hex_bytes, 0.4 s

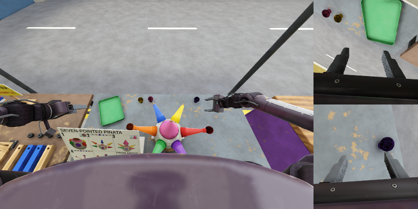R 369 653 411, -37 83 41, 16 -38 91, 70. L -404 470 271, 25 80 55, -91 39 -14, 62. Base. Head 0 57. Camera 1558, 0 84 54, 100 0 0

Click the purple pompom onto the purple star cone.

79992B96D65981AE065D68008008008008008006F8800800800800800
